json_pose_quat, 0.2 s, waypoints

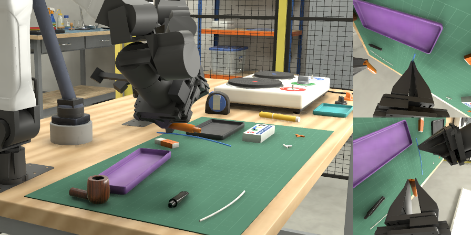R 324 -187 114, 17 73 -66, 7 66 75, 15. L 285 -70 72, 35 -36 -87, -1 92 -38, 2. Camera 713 -1070 322, -37 91 -21, 92 38 1
{"right": {"position": [0.324, -0.187, 0.114], "rotation": [0.062, 0.065, 0.909, 0.406], "gripper": 0.015}, "left": {"position": [0.285, -0.070, 0.072], "rotation": [0.172, -0.037, 0.965, -0.192], "gripper": 0.002}}

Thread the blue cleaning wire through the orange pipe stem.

{"right": {"position": [0.332, -0.160, 0.112], "rotation": [0.060, 0.065, 0.909, 0.407], "gripper": 0.013}, "left": {"position": [0.247, -0.060, 0.081], "rotation": [0.172, -0.023, 0.948, -0.267], "gripper": 0.000}}
